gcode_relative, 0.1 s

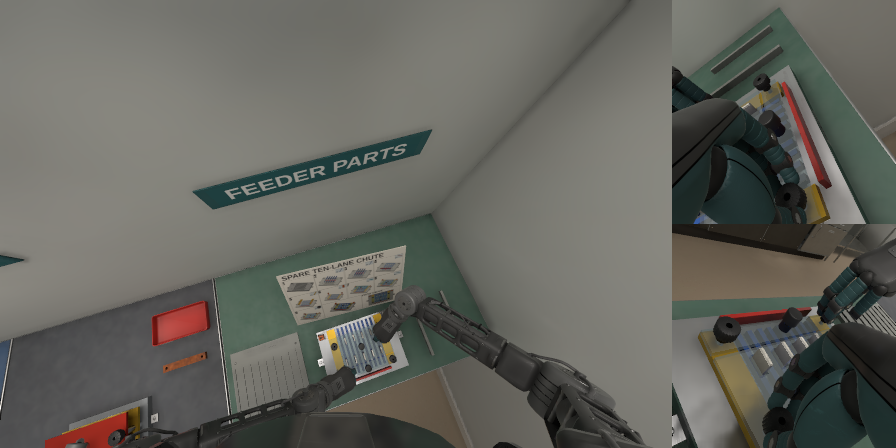R 166 -171 60, -1 0 -100, -79 62 0, 16, tips 15 31 124, 24 62 125, 6 62 125, -10 41 58. L 17 -22 61, 1 1 -100, -38 93 0, 16, tips 16 -31 124, 24 -63 125, 6 -62 124, -10 -42 57. Base. Head 0 69. Camera 216 0 992, 36 0 -93, 0 -100 0

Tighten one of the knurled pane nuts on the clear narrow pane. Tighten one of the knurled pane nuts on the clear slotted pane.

T1 G91 G1 X-0.2 Y-0.3 Z0.0 A-0.3 B0.0 C-9.5 S0.7
T2 G91 G1 X0.0 Y0.0 Z0.0 A0.0 B0.0 C-9.1 S0.9
